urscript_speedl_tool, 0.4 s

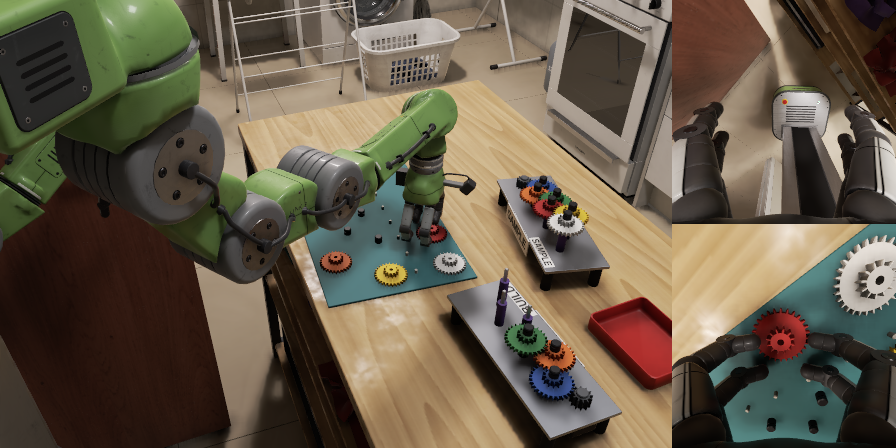R 137 754 954, 0 100 0, -34 0 -94, 44, tips 18 -29 130, 18 31 131, -18 25 130, -18 -25 130. L -366 657 902, 0 100 0, 90 0 -44, 126, tips 18 74 147, 18 -74 147, -18 -74 147, -18 74 147. Base. Camera 762, -2 61 79, 100 4 0

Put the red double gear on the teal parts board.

speedl(in_tool([0.000, 0.000, 0.000, 0.00, 0.00, 0.00]), a=5) # right
rq_move(206) # right
set_thumb([0.000, 0.018, -0.007]) # right
set_index([0.000, -0.041, -0.015]) # right
set_middle([0.000, -0.039, -0.015]) # right
set_ring([0.000, 0.039, -0.015]) # right
speedl(in_tool([0.000, 0.000, 0.000, 0.00, 0.00, 0.00]), a=5) # left
rq_move(0) # left
set_thumb([0.000, 0.000, 0.000]) # left
set_index([0.000, 0.000, 0.000]) # left
set_middle([0.000, 0.000, 0.000]) # left
set_ring([0.000, 0.000, 0.000]) # left
set_base([0.000, 0.000, 0.000])
